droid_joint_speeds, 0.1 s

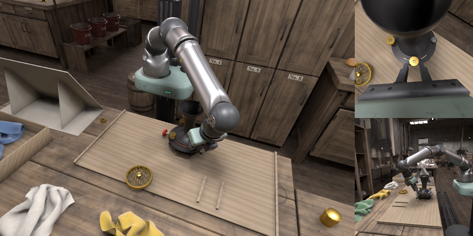R joints -34 61 14 52 -11 95 3, 502 375 92, -34 -30 -89, -67 74 0, 29. Torso joints 538. Camera 1011 461 610, -74 -24 -62, -36 93 6

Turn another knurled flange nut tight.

[0.08, -0.36, 0.02, 0.73, 0.03, -0.36, 0.07, 0.73, 0.000]
